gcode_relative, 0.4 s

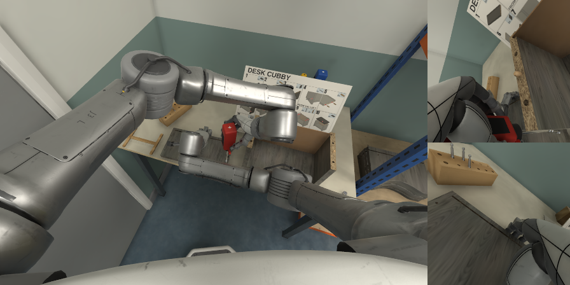R 609 17 806, -2 1 -100, 94 -35 -3, 104, tips 6 -37 116, 25 137 118, 7 136 118, -12 136 116. L 521 -105 986, -9 51 -85, -99 -12 3, 35, tips 14 -23 134, 23 -74 135, 5 -75 135, -11 -74 131. Base. Head -5 56. Camera 126 -8 1575, 56 -5 -83, -9 -100 0

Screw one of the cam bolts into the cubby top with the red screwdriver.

T2 G91 G1 X-0.5 Y0.1 Z0.0 A0.0 B0.0 C0.0 S20.4
T2 M100 (thumb) 0.0 0.3 -1.0
